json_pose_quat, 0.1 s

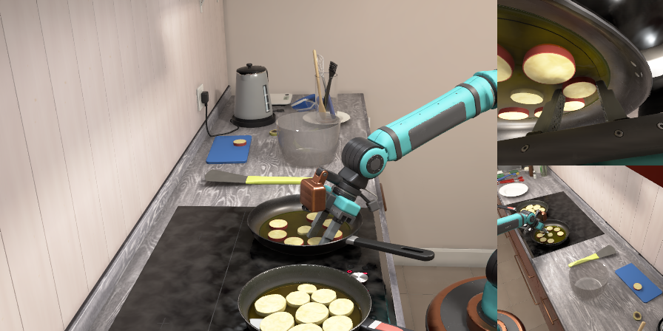R 745 39 23, 56 1 -83, -2 100 0, 46. Camera 1311 1169 717, -31 -88 -37, -93 35 -5
{"arm": {"position": [0.745, 0.039, 0.023], "rotation": [0.293, -0.012, 0.956, 0.003], "gripper": 0.046}}

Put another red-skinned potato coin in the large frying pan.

{"arm": {"position": [0.746, 0.039, 0.021], "rotation": [0.292, -0.012, 0.956, 0.004], "gripper": 0.044}}
